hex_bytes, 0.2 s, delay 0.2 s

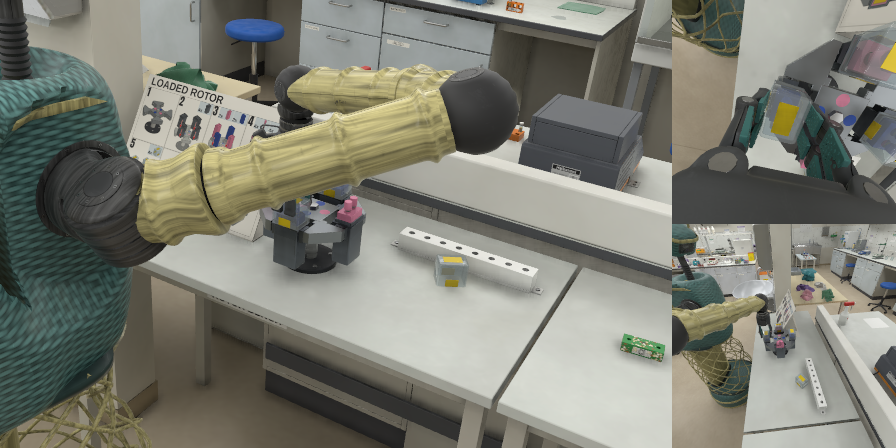R -36 701 1430, 0 100 1, 51 -1 86, 46. Base. Camera 881, 3 46 89, 100 -7 0

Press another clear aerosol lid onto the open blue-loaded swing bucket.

80180278E8078187FF7E9800800800
